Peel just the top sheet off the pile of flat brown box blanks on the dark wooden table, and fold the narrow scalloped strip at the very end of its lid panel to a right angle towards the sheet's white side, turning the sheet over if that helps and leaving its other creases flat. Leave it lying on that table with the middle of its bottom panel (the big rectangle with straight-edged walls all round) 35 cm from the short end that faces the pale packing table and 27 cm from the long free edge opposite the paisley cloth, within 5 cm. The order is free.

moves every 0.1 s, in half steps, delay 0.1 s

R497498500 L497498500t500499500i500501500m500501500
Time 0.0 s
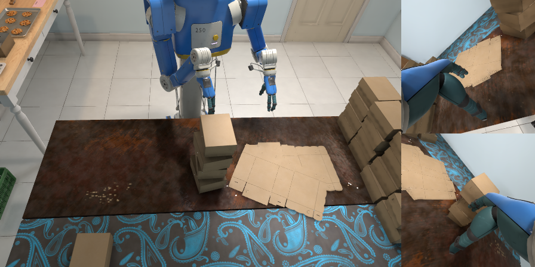C551 R519724476500600500528500404096t515488623i521606624m504606625e472739533 L595741503500600500472500596096t515512623i521394624m504394625e599734598

R492500501 L501500496500498500500t500492501i500508501m500505500
R480502503503500500500 L506504487500494500500t500494502i500504501m500503500
R460508504508500503500e500504520 L518512471500488500500t500493501i500506501m500505500
R442514503512500504500e527504549 L528522454500482500500i500504500m500505500
R446516503510500503500e534502552 L541532436502476501500t500497500m500505500
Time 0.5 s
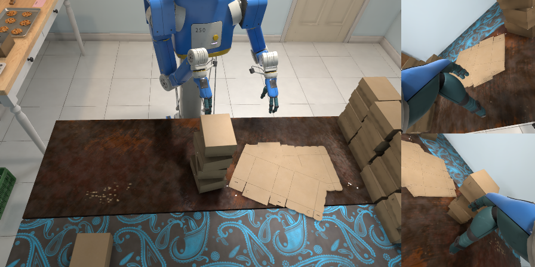C551 R514725476499600503528504404096t515488623i521606624m504606625e471739534 L598744499500600500467500594090t515506625i521401626m504399625e599734596

R470508504506500502500e522500531 L549538424502470501500m500504500
L541530439502476501500
L519514470500488500500t500501499
Lt500500499
Lt500497501i500504501m500503500
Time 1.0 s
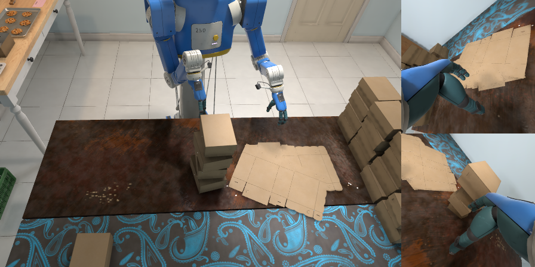C551 R509727476498600508528508404096t515488623i521606624m504606625e476739541 L606751486498600502451498587084t515503625i521404625m504404625e598736583

Lt500489502i500509501m500505500
Lt500500499i500499500m500499500
Lm500498500
R496498499 L497496500
R494496501
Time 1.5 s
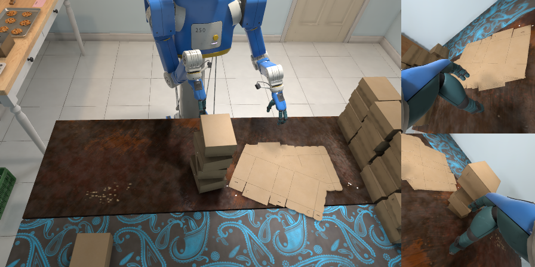C551 R509727477498600508528508404096t515488623i521606624m504606625e476739541 L606751486498600501451498587081t515501624i521405626m504404625e598736583

Re508500503 Lt500501500
hold
R499498502
hold
hold
hold
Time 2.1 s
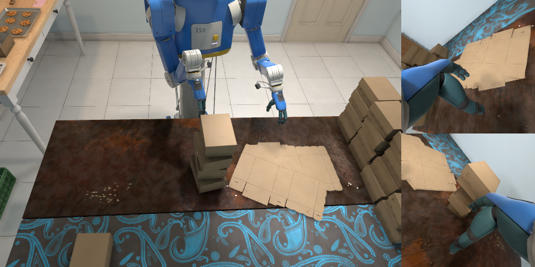C551 R509727477498600508528508404096t515488623i521606624m504606625e477739541 L606750486498600501451498587083t515502624i521404626m504404625e598736583

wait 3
B501501499
B501502499
B501502499
B501503499
L499496502 B502503498
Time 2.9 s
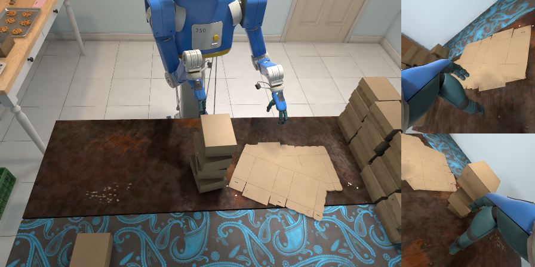C551 R509727476498600508528508404096t515488623i521606624m504606625e478739541 L606751486498600501451498587083t515502624i521404626m504404625e599736583

B502504498
B502504497
B502505497
B503506497
B503506497
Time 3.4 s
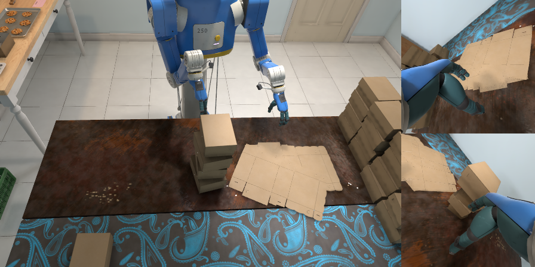C551 R510727476498600508527508404096t515488623i521606624m504606625e479739541 L608750484498600501452498588083t515502624i521404626m504404625e600736581

B503506496
B503507496
B504508496
B504508496
B504508495
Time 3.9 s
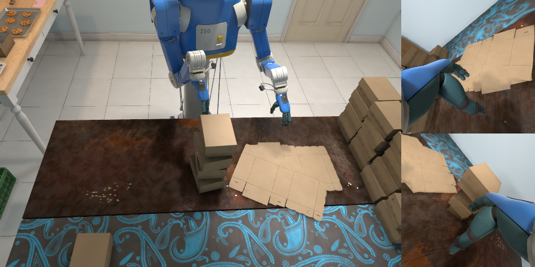C551 R513726475498600508526508404096t515488623i521606624m504606625e483739541 L610750482499600501453498588083t515502624i521404626m504404625e604736579

B504508495
B504508495
B504509495
B505510495
B505510494
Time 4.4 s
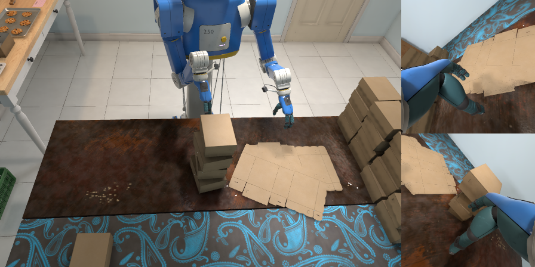C551 R516727474498600508524508403096t515488623i521606624m504606625e487739540 L613750480499600501455498589083t515502624i521404626m504404625e609736577

B505509494
B505510494
B505510495
B505510494
B505510494
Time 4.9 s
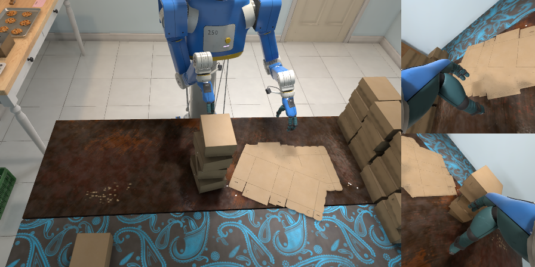C551 R519727473498600508522508403096t515488623i521606624m504606625e491739540 L617750476499600501457498590083t515502624i521404626m504404625e614736574

B505511494
B505511494
B505510494
B505510494
B505510495
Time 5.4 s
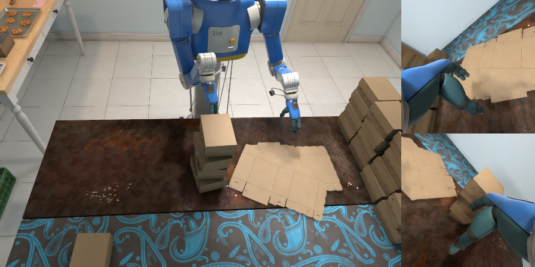C551 R523726472498600508520508402096t515488623i521606624m504606625e496739539 L621750473498600501459498591083t515502624i521404626m504404625e620736570

B505510495
B505509494
B505509494
B505509495
B504510495
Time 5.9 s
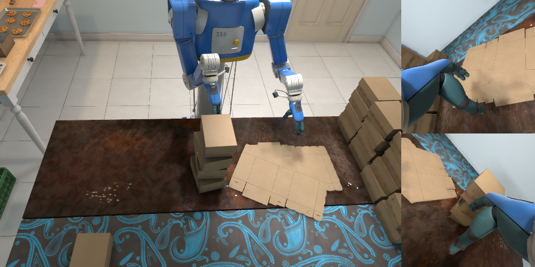C551 R526726470499600508518508402096t515488623i521606624m504606625e501739538 L624750470499600501460498592083t515502624i521404626m504404625e625736567

B504509495
B504508495
B504508496
B504508496
B504507496
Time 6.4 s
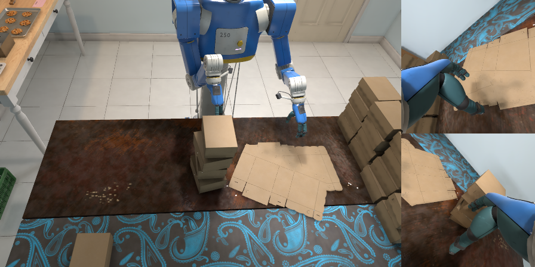C551 R529726469499600508516508402096t515488623i521606624m504606625e505739537 L627750467499600501462498592083t515502624i521404626m504404625e630736564

B503506496
B503507496
B503506496
B503505497
B502505497
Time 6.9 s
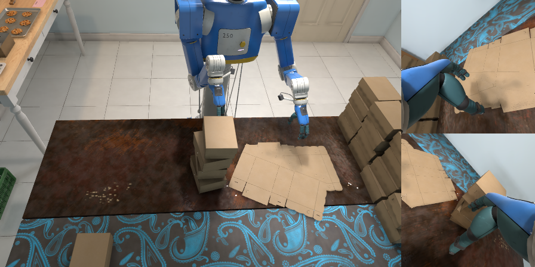C551 R531726468499600508515508401096t515488623i521606624m504606625e508739537 L629750464499600501463498593083t515502624i521404626m504404625e634736561

B502505498
B502504498
B502503498
hold
B501502499
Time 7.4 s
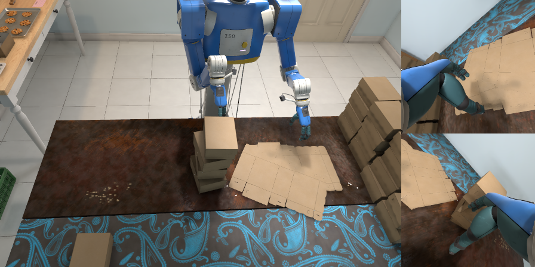C551 R532726468499600508514508401096t515488623i521606624m504606625e510739536 L630750463499600502464498593083t515502624i521404626m504404625e636736560

hold
hold
hold
B501501499
B501503498
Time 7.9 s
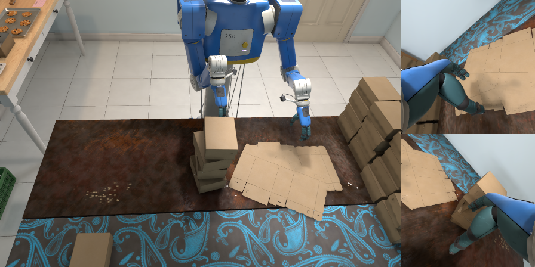C551 R533726468499600508514508401096t515488623i521606624m504606625e511739536 L630750463499600502464498593083t515502624i521404626m504404625e636736560

B502504498
B502505497
B503506497
B504507496
B504508495
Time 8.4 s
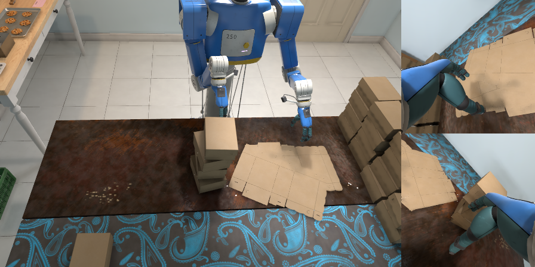C551 R534727467499600508513508401096t515488623i521606624m504606625e513739536 L632750461499600502465498594083t515502624i521404626m504404625e638736558

B504509495
B504509495
B505509495
B505510494
B505510494
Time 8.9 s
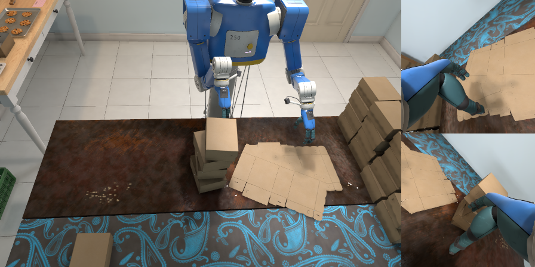C551 R537726465499600508511508401096t515488623i521606624m504606625e517739535 L634750458499600502467498594083t515502624i521404626m504404625e643736555

B505509495
B504508495
B504508495
B504508496
B503506497
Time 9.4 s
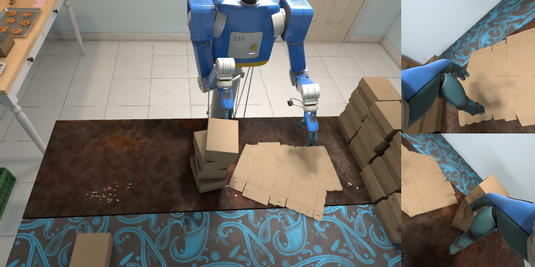C551 R540726464499600508509508401096t515488623i521606624m504606625e521739534 L637750454499600502469498595083t515502624i521404626m504404625e647736551

B502505497
B502504498
hold
hold
B500501499
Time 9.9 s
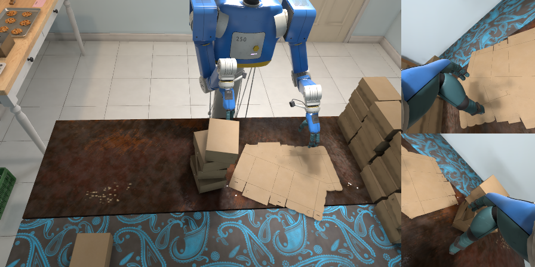C551 R542726463499600508508508401096t515488623i521606624m504606625e523739533 L639751453499600502469498595083t515502624i521404626m504404625e650736549

B502504497
B503506496
B504508496
B504508496
B504508495
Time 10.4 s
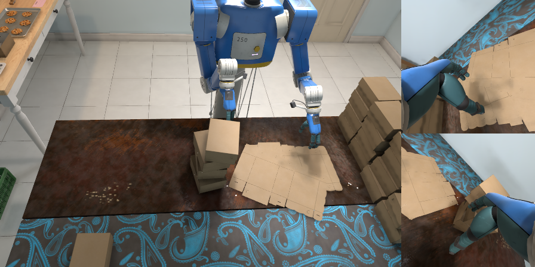C551 R542727462500600508507508401096t515488623i521606624m504606625e525739532 L639750451499600502470498595083t515502624i521404626m504404625e652736548

B503507496
B502505497
hold
hold
hold
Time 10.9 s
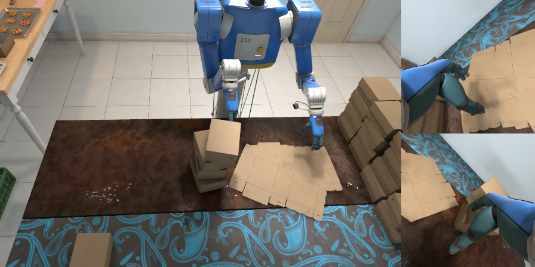C551 R545726462499600508506508401096t515488623i521606624m504606625e528739532 L642751449499600502471498596083t515502624i521404626m504404625e655736545

R505500503498502499500e494502501
R518502506496504499500e488502504
R537508507493506500500e481504506
R550512509493508500500e477504505
R559514507491510499500e469504495
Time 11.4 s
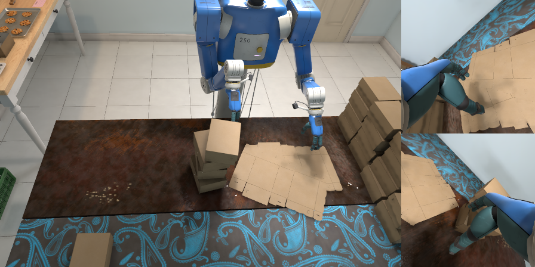C551 R551728462500600504502504400096t515488623i521606624m504606625e524740533 L641750449499600502471498596083t515502624i521404626m504404625e654736545

R562514502491512499500e468500480
R565510485491514499500e481494454
R564506465496518499500e495484430
R553498439498520499500e510474414
R541490421498522499500e512464403
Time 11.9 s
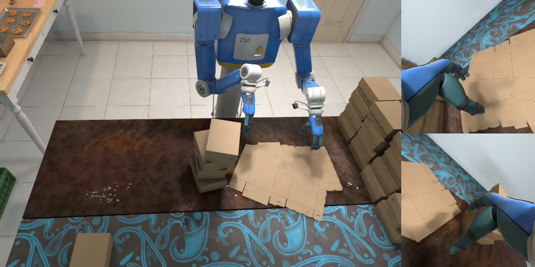C551 R565731457500600499490499400096t515488623i521606624m504606625e520739525 L641750450499600502471498596083t515502624i521404626m504404625e655736546

R521480409498520499500e513460409
R505474403498518499500e503454409
R493470399498516499500e505452417
R486470402500518500500e511454429
R484472405501520498500
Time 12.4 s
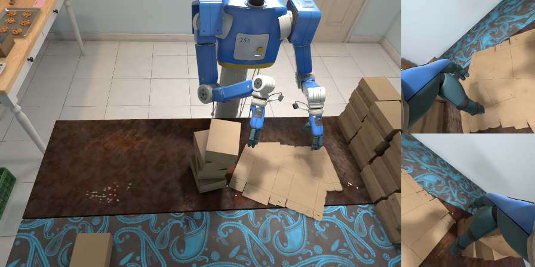C551 R568726431499600499472499404096t515488623i521606624m504606625e523726498 L641750449499600502471498596083t515502624i521404626m504404625e655736546

R483470407500522497500
R479470412498522499500
R476470417500522500500
R469476434500518500500
R462482453498512499500
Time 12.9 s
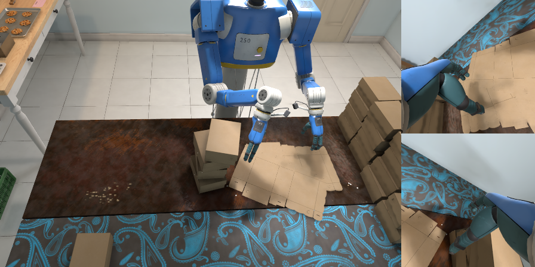C551 R564720410500600500456500410096t515488623i521606624m504606625e527716488 L641750449499600502471498596083t515502624i521404626m504404625e654736546

R451490480498508499500
R446492501
R446496513500500500500
R451498517500498500500
R465498522500496500500
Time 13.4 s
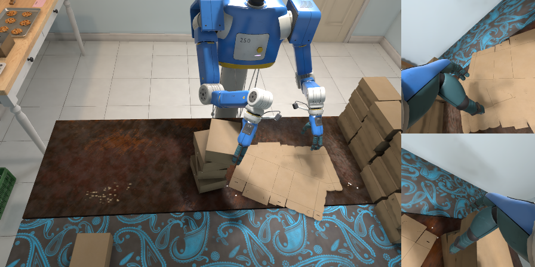C551 R552718407500600500452500412096t515488623i521606624m504606625e523715485 L641750449499600502471498596083t515502624i521404626m504404625e654736546

R477498525500494500500
R489496529500492500500
R495498531500490500500
R497498532500490500500e482512512
R495498531500492500500e482512512
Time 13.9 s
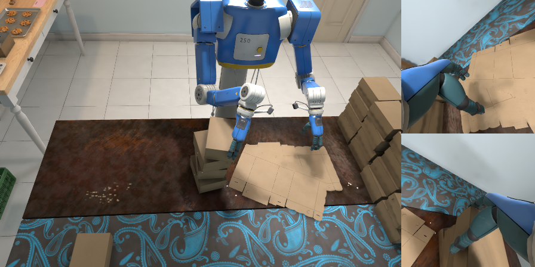C551 R548718415500600500459500409096t515488623i521606624m504606625e517720490 L641750449499600502471498596083t515502624i521404626m504404625e655736546

R494496530500492500500
R495498531500490500500
R496498529500490500500
R499496526500492500500
R501494516500494500500
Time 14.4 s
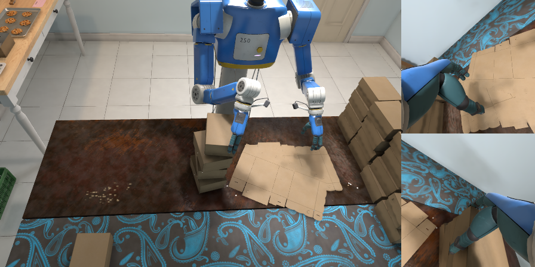C551 R548718421500600499465500406096t515488623i521606624m504606625e514723493 L641750449499600502471498596083t515502624i521404626m504404625e655736546

R505488503500494500500
R507476493e495482477
R505460489497496500500e489472467
R501444491494492501500e521482481
R497438500493490503500e563494501
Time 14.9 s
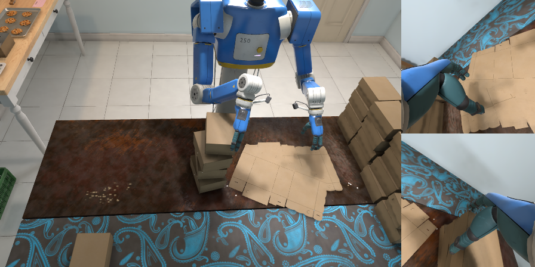C551 R549713420500600498470498405096t515488623i521606624m504606625e513721490 L641750449499600502471498596083t515502624i521404626m504404625e655736546

R497448505494492501500e570500508
R498462506496496502500e549496508
R498480503e525496503
hold
hold
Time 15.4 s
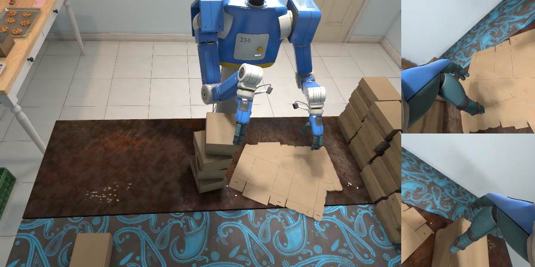C551 R549703420499600495474495404096t515488623i521606624m504606625e525719490 L641750449499600502471498596083t515502624i521404626m504404625e655736546

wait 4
R498496503
hold
hold
hold
R491496506498496499500 L501496496500498500500
R484494508497490500500 L504492488500496500500
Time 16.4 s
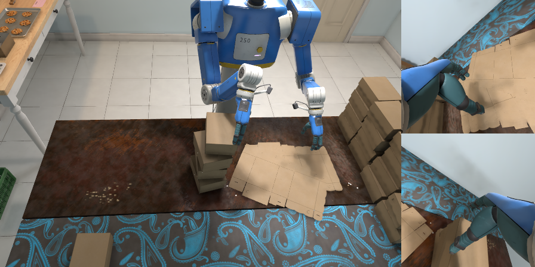C551 R549703420499600495474495404096t515488623i521606624m504606625e525719490 L641750449499600502471498596083t515502624i521404626m504404625e654736546

R468492514496482499500 L509488474500490500500
R456490518493476500500e454516509 L512486462500486500500
R444490524491470499500e423516509 L515484452500484500500
R437488526491466499500e400512510 L517480446500482500500
R431486527491462499500e390506513 L517478441502480501500
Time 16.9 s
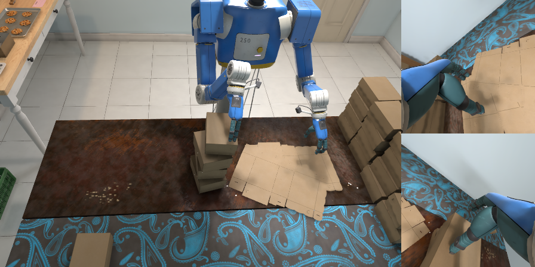C551 R541702424500600490491490401096t515488623i521606624m504606625e515723493 L644749442498600502463497593083t515502624i521404626m504404625e653735537

R432486530493464500500e404506520 L517480441503478500500
R427490537494470501500 L520480441501478498500
R427492544497480500500 L522480442500480500500
R419496555503494500500e424502534 L523480443500480500500
R414498562507504500500e393488539 L522480445500480500500
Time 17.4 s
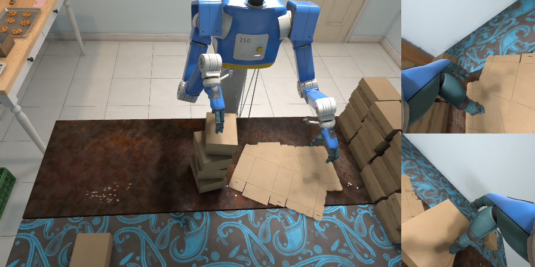C551 R522699433503599485518484403096t515488623i521606624m504606625e490725501 L649744425497600503446495584083t515502624i521404626m504404625e650729517

R408500570510512503500e376476549 L521480443500480500500
R409500573513514502500e381468560 L519480442500480500500
R417502576516514502500e388460565 L519480442500480500500
R425502581520510502500e391452570 L522480442500480500500
R440502588527508504500e399442566 L522482449500482500500
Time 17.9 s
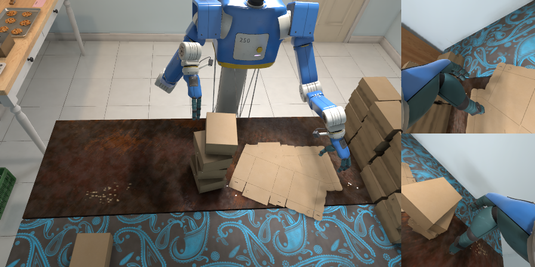C551 R502700449501600493510493401096t515488623i521606624m504606625e466720513 L654740411496600504433494574083t515502624i521404626m504404625e648722505

R453500594532504503500e412434562 L519484457500484500500
R464500599537502504500e419428562 L515488469498488499500
R470502601538500502500e429426565 L510492480498492499500
R473502594535500503500e437422571
R478502580530500502500e435392584
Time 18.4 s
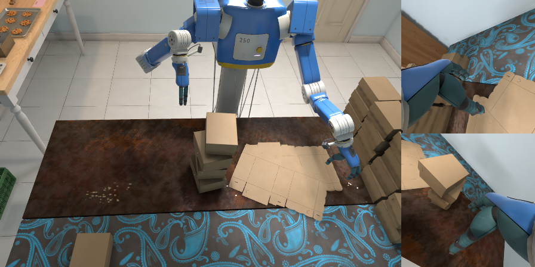C551 R490701474499598520506520402096t515488623i521606624m504606625e444703531 L657737401496600504424494565083t515502624i521404626m504404625e646714495

R484500560523500502500e445388577
R491498540517500500500e465412553
R499498519e487458522
R501498506
hold
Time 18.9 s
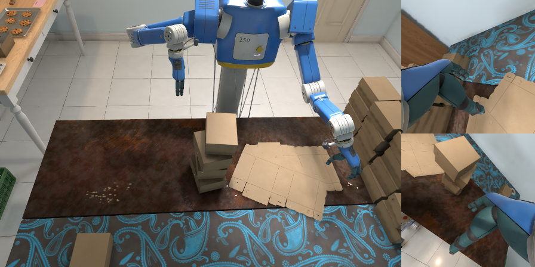C551 R486702488498593537506537407096t515488623i521606624m504606625e434683547 L658737401496600503424495565083t515502624i521404626m504404625e646714495

hold
hold
hold
L503496502
L505496503
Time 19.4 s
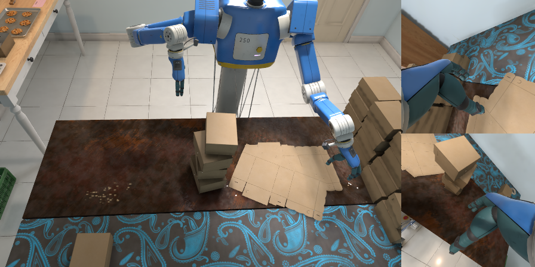C551 R486702488498593537506537407096t515488623i521606624m504606625e434683547 L657737401496600503424495565083t515502624i521404626m504404625e646714495

hold
hold
hold
R502500501 L503500502
R502510501e498508496 L502510501e501510498
R500524503e498522496 L500524503e501526498
